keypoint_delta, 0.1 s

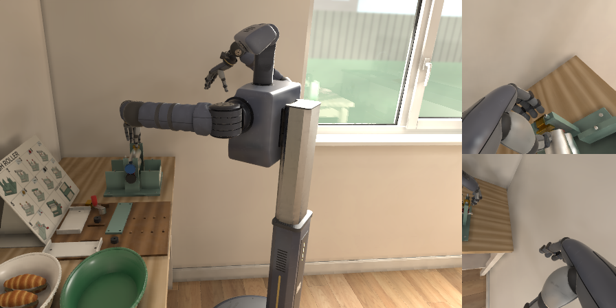R -62 314 1797, 0 100 0, -87 0 50, 96, tips 15 -12 123, 21 106 124, 4 106 125, -13 107 122, -28 104 102. L -428 559 1632, 0 100 2, 17 2 -99, 33, tips 15 -23 124, 21 -71 126, 4 -71 125, -13 -72 122, -28 -73 109. Base. Camera 731, 1 34 94, 100 -4 0

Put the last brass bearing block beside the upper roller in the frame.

R500500500t500500500 L499474497500501495499500504t500500500i500500500m500500500r500500500l500500500 B500500500
